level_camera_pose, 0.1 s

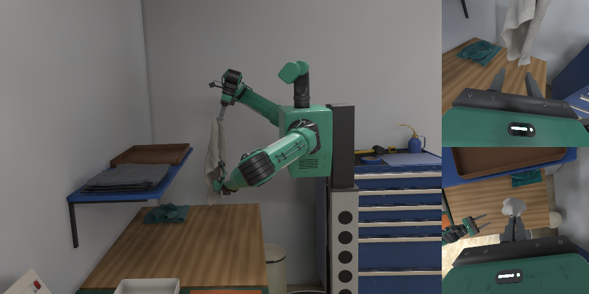R -12 211 2001, -34 94 3, 6 -1 100, 4. L -20 511 1803, -18 34 92, 98 -1 19, 45. Base. Camera 753, -1 18 98, 100 5 0
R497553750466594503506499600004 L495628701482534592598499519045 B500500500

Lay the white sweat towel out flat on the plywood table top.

R497553750466594503506499600000 L494631704489532594599499512045
